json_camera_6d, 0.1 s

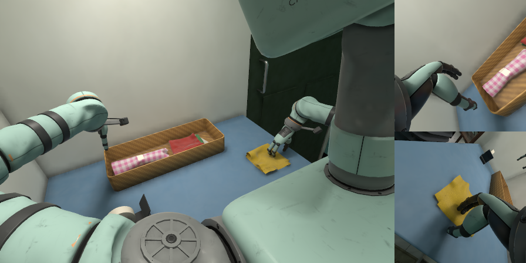R 337 84 856, 9 74 67, -90 34 -25, 44, tips 13 11 104, 18 67 105, 3 68 105. L -301 23 670, -7 76 65, 43 61 -66, 68, tips 13 1 105, 18 -80 105, 3 -80 105. Base. Camera 1370, -8 -83 -56
{"right": {"position": [0.337, 0.084, 0.856], "rotation": [0.418, 0.578, -0.701, -0.904, 0.345, -0.255], "gripper": 0.044, "thumb": [0.013, 0.011, 0.104], "index": [0.018, 0.067, 0.105], "middle": [0.003, 0.068, 0.105]}, "left": {"position": [-0.301, 0.023, 0.670], "rotation": [0.900, -0.232, 0.368, 0.429, 0.612, -0.664], "gripper": 0.068, "thumb": [0.013, 0.001, 0.105], "index": [0.018, -0.080, 0.105], "middle": [0.003, -0.080, 0.105]}, "base": [0.000, 0.000, 0.000]}

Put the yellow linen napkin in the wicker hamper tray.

{"right": {"position": [0.342, 0.085, 0.858], "rotation": [0.420, 0.577, -0.701, -0.902, 0.351, -0.252], "gripper": 0.043, "thumb": [0.013, 0.011, 0.104], "index": [0.018, 0.065, 0.105], "middle": [0.003, 0.068, 0.105]}, "left": {"position": [-0.301, 0.023, 0.671], "rotation": [0.900, -0.232, 0.368, 0.429, 0.612, -0.664], "gripper": 0.069, "thumb": [0.013, 0.001, 0.104], "index": [0.018, -0.080, 0.105], "middle": [0.003, -0.080, 0.106]}, "base": [0.000, 0.000, 0.000]}
